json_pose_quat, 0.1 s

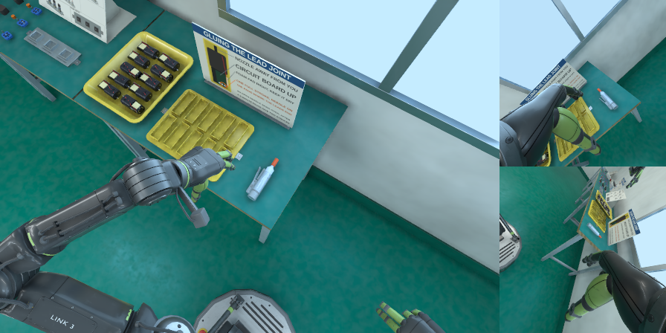R 418 -157 992, 21 -1 -98, 0 100 -1, 96, tips 15 -12 123, 23 106 124, 6 106 125, -10 40 66, -21 39 60. L 340 402 1136, 0 0 -100, -100 0 0, 96, tips 15 12 123, 23 -106 124, 6 -106 125, -10 -40 66, -21 -39 60. Base. Camera 240 191 1797, 26 25 -93, 69 -73 0
{"right": {"position": [0.418, -0.157, 0.992], "rotation": [0.108, -0.003, 0.994, -0.004], "gripper": 0.096, "thumb": [0.015, -0.012, 0.123], "index": [0.023, 0.106, 0.124], "middle": [0.006, 0.106, 0.125], "ring": [-0.010, 0.040, 0.066], "little": [-0.021, 0.039, 0.060]}, "left": {"position": [0.340, 0.402, 1.136], "rotation": [0.001, -0.708, 0.707, 0.000], "gripper": 0.096, "thumb": [0.015, 0.012, 0.123], "index": [0.023, -0.106, 0.124], "middle": [0.006, -0.106, 0.125], "ring": [-0.010, -0.040, 0.066], "little": [-0.021, -0.039, 0.060]}, "base": [0.000, 0.000, 0.000]}

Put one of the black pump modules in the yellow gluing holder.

{"right": {"position": [0.417, -0.156, 0.992]}, "left": {"position": [0.339, 0.402, 1.137], "rotation": [0.000, -0.708, 0.707, 0.000]}, "base": [0.003, 0.030, 0.009]}
